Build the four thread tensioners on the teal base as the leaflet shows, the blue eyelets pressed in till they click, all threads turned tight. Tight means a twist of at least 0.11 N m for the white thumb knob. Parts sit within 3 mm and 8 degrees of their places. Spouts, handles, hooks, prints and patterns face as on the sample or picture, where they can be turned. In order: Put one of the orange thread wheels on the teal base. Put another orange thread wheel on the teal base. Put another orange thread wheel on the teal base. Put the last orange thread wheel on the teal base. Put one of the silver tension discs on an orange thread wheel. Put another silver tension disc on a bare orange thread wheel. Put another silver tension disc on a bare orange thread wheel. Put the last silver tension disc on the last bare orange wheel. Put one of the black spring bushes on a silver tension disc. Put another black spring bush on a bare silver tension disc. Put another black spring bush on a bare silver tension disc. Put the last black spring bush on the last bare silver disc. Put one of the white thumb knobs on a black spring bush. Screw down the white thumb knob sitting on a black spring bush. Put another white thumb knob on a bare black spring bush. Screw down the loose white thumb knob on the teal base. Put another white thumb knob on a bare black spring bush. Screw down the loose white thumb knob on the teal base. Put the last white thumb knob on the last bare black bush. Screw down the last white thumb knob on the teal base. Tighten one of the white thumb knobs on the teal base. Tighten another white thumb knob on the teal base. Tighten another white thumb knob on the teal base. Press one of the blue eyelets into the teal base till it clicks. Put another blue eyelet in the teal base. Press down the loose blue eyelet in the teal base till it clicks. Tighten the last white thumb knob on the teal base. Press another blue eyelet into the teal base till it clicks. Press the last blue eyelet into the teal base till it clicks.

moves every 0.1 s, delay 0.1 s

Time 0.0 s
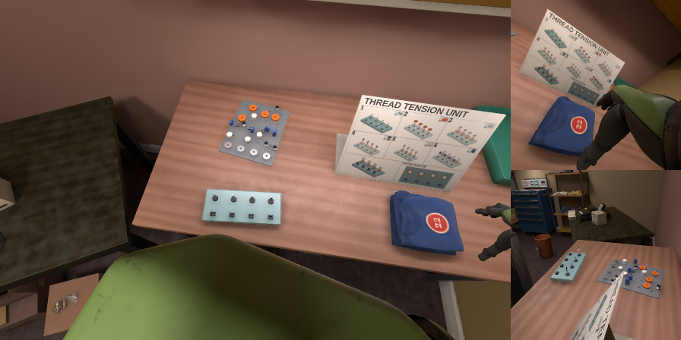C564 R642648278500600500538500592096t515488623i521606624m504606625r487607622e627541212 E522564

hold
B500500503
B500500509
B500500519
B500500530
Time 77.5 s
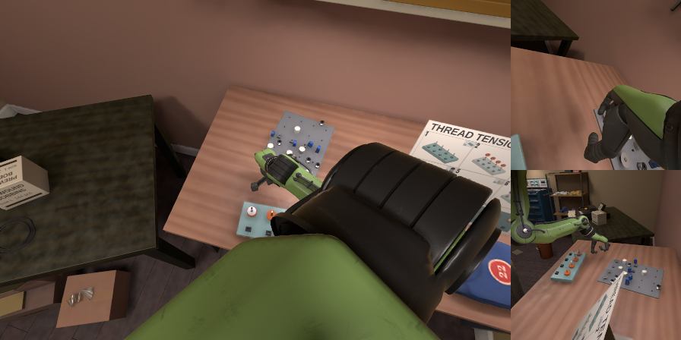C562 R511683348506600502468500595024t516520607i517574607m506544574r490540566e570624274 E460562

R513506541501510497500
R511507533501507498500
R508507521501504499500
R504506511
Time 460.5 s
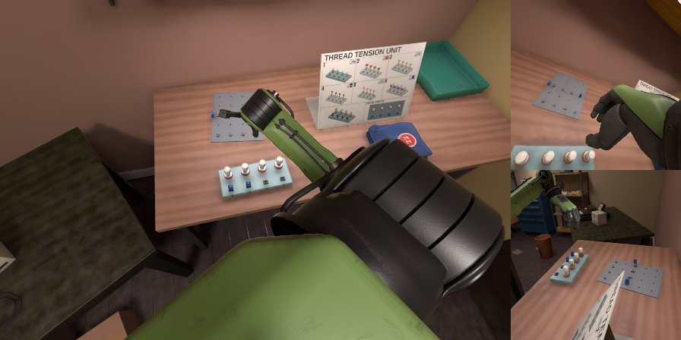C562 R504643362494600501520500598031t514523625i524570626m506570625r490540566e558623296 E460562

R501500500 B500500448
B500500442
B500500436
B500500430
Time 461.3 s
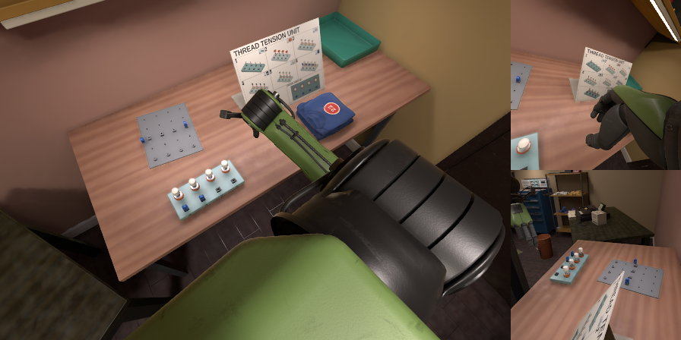C562 R504643361495600501520500598031t514523625i524570626m506570625r490540566e556623297 E460562

B500500419
B500500422
R500499500500500500500 B500500425
B500500429
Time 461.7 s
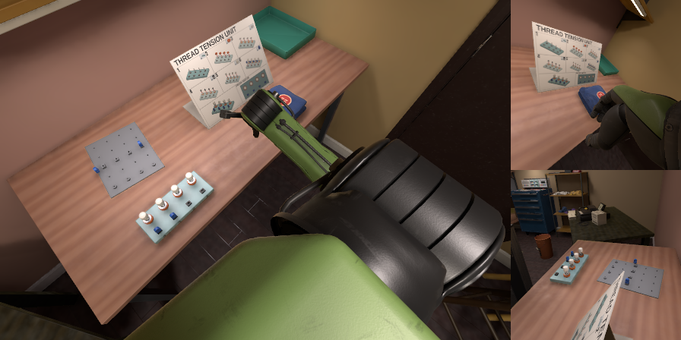C562 R504643361495600501520500598031t514523625i524570626m506570625r490540566e558623296 E460562

B500500435
B500500442
B500500449
B500500457
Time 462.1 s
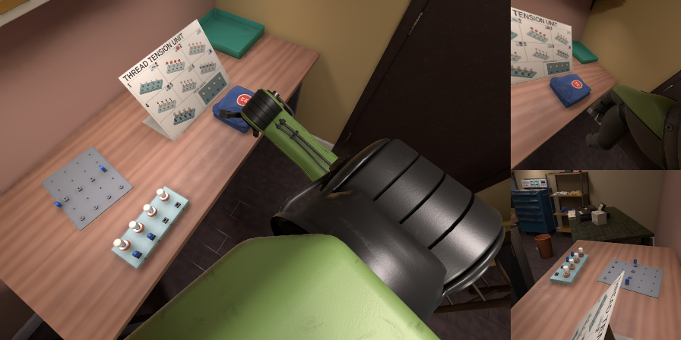C562 R504643362494600501520500598031t514523625i524570626m506570625r490540566e558623296 E460562

R499500500 B500500466
B500500475
B500500485
R499500500 B502500495
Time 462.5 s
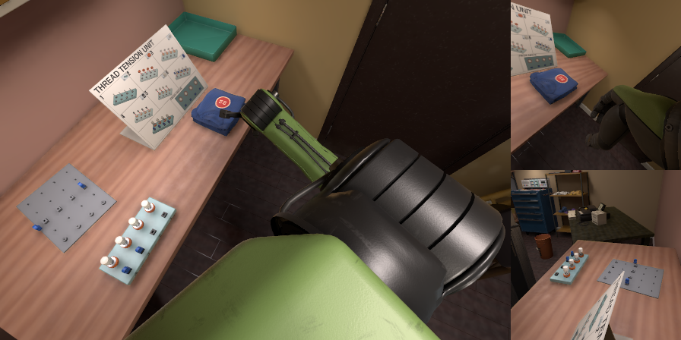C562 R504643362494600501520500598031t514523625i524570626m506570625r490540566e558623296 E460562

B510500500
B525500501
B540500501
B550500501
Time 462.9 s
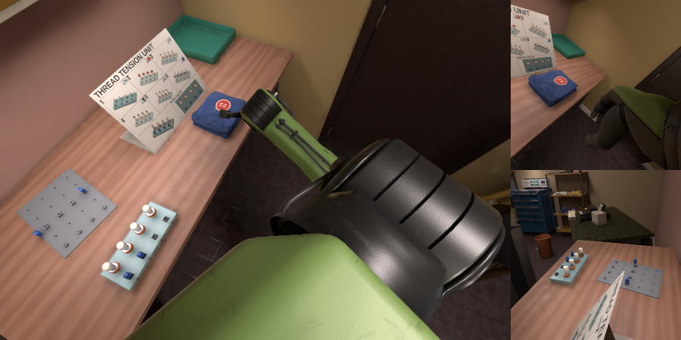C562 R503642362494600502520500598031t514523625i524570626m506570625r490540566e558624296 E460562

B552500501
B547500501
B536500500
B520500500
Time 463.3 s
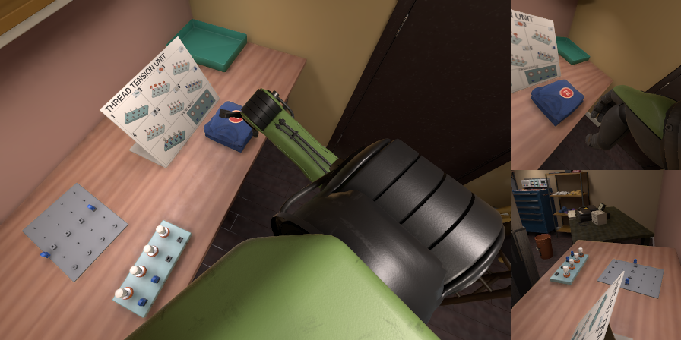C563 R504643361495600501520500598031t514523625i524570626m506570625r490540566e560623293 E460562

B506500501
B499500506
B498500513
B499500520
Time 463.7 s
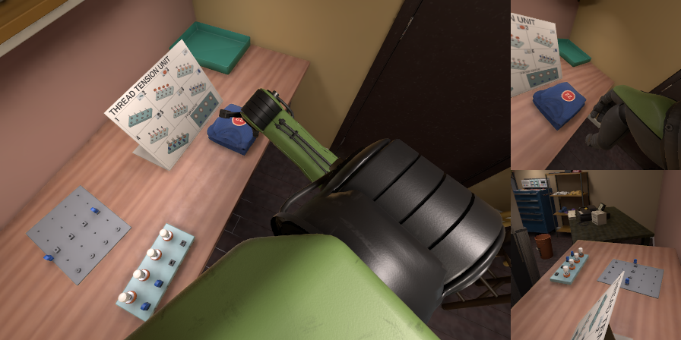C562 R504643362494600501520500598031t514523625i524570626m506570625r490540566e557623297 E460562

B500500526
R498500502 B501500532
R499499500 B501500539
B500500544
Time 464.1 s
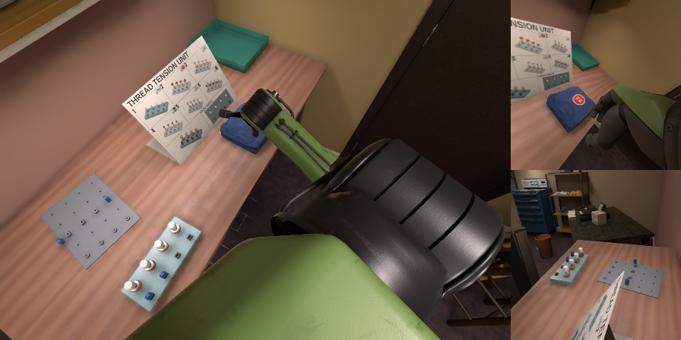C562 R504643362494600501520500598031t514523625i524570626m506570625r490540566e557623296 E460562

B500500550
R499500500 B500500555
B500500560
B500500564
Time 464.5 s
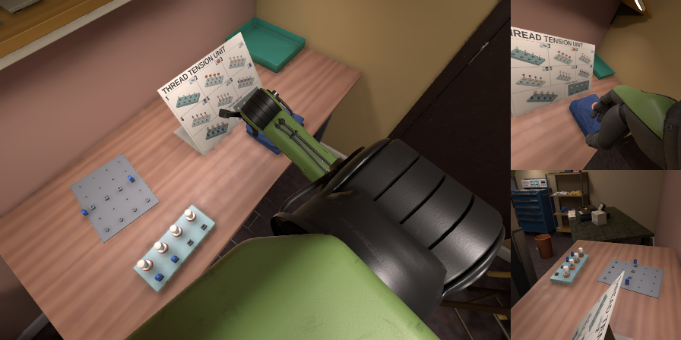C562 R504643362494600501520500598031t514523625i524570626m506570625r490540566e557623296 E460562

R499500499 B500500569
R499500499500499500500 B500500573
B500500576
R500500500500500500500 B500500578
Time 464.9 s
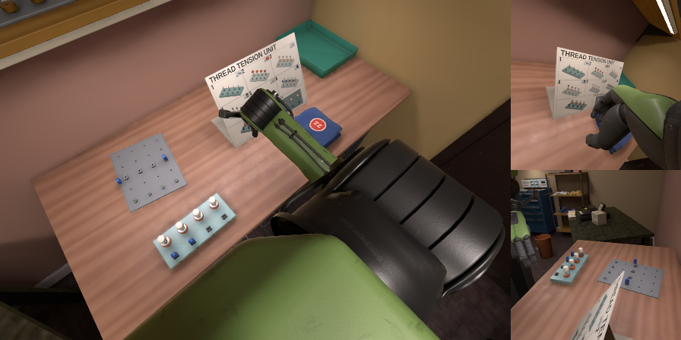C562 R503643362494600501519500598031t514523625i524570626m506570625r490540566e559624295 E460562

B500500580
B500500582
R499499499 B500500583
B500500585
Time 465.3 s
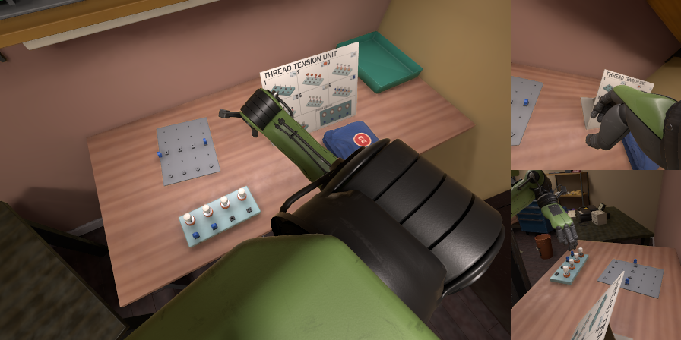C562 R504643362494600501519500598031t514523625i524570626m506570625r490540566e557624296 E460562

B500500585
B500500585
R500500500 B500500583
B500500582
